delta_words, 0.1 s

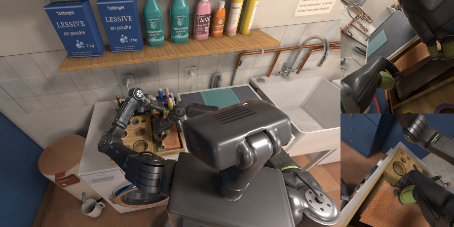R -76 726 514, -1 100 0, -99 -1 -16, 0, tips 15 46 121, 18 61 125, 4 59 124, -12 56 122, -28 58 109. L -104 726 672, 0 100 -1, -99 -1 -16, 0, tips 16 -46 121, 19 -62 125, 4 -59 124, -13 -55 122, -27 -57 110. Base. Camera 788, -3 72 70, 100 5 0

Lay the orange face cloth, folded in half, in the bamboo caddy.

R left 8 down 7 near 1 tipaway 0t505525486i501480492m501494498r500500500l500500500 L left 9 down 8 near 2t503476487i501519493m500507497r500499500l500500500 B500500500
